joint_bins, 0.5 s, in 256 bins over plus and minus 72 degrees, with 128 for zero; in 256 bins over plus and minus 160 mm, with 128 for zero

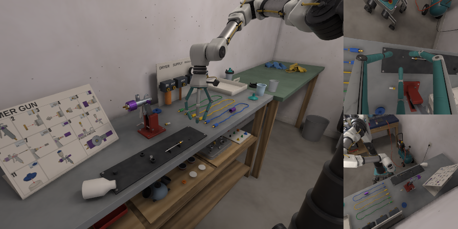R joints 30 102 -59 132 86 -51 27, 343 -431 120, 9 20 -98, 99 7 11, 56, tips 0 -34 200, 30 17 199, -30 17 199. Torso joints 502. Base. Camera 671 247 530, -26 -85 -46, -95 30 -2

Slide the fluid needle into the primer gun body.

123 114 125 121 97 135 120 81 128 128 128 128 128 128 128 128 128 128 128 128 128
